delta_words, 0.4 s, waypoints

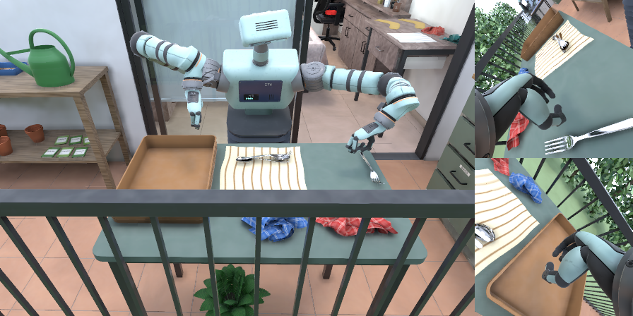R -138 496 862, 0 99 13, -3 13 -99, 7, tips 15 25 91, 15 54 92, 6 36 62. L 383 578 805, 1 100 -3, 97 0 23, 9, tips 14 -24 91, 15 -54 92, 6 -36 62. Base. Camera 1468, -1 59 81, 100 2 0

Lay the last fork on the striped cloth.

R right 0 open 1t500500500i500500500m500500500 L right 52 down 13 near 11 tipaway 2 cw 14 open 1t500500500i500500500m500500500
